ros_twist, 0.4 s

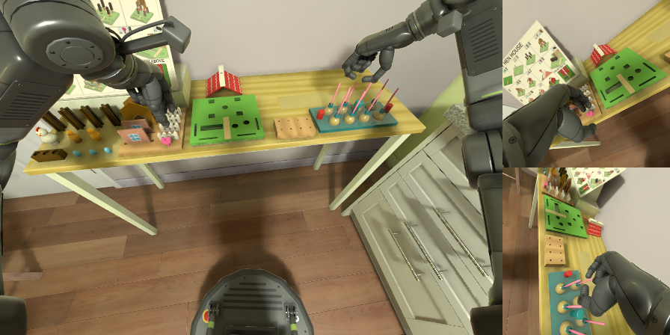R 655 -281 962, 3 0 -100, 48 88 1, 5, tips 18 32 107, 18 61 107, 7 44 74, -10 40 66, -21 40 59. L 479 196 984, 0 -1 -100, -98 -21 0, 32, tips 15 -23 124, 24 -70 125, 7 -70 125, -10 -40 66, -21 -39 59. Base. Camera 165 2 1238, 57 2 -82, 2 -100 0

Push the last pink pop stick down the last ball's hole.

right_twist: {linear: {x: -0.004, y: -0.004, z: -0.022}, angular: {x: 0.00, y: 0.02, z: 0.00}}
right_gripper: {position: 0.006}
right_thumb: {thumb_x: 0.000, thumb_y: 0.000, thumb_z: 0.000}
right_index: {index_x: 0.000, index_y: 0.000, index_z: 0.000}
right_middle: {middle_x: 0.000, middle_y: 0.000, middle_z: 0.000}
right_ring: {ring_x: 0.000, ring_y: 0.000, ring_z: 0.000}
right_little: {little_x: 0.000, little_y: 0.000, little_z: 0.000}
left_twist: {linear: {x: -0.001, y: 0.000, z: 0.000}, angular: {x: 0.00, y: 0.00, z: 0.00}}
left_gripper: {position: 0.032}
left_thumb: {thumb_x: 0.000, thumb_y: 0.000, thumb_z: 0.000}
left_index: {index_x: 0.000, index_y: 0.000, index_z: 0.000}
left_middle: {middle_x: 0.000, middle_y: 0.000, middle_z: 0.000}
left_ring: {ring_x: 0.000, ring_y: 0.000, ring_z: 0.000}
left_little: {little_x: 0.000, little_y: 0.000, little_z: 0.000}
cmd_vel: {linear: {x: 0.000, y: 0.000}, angular: {z: 0.000}}
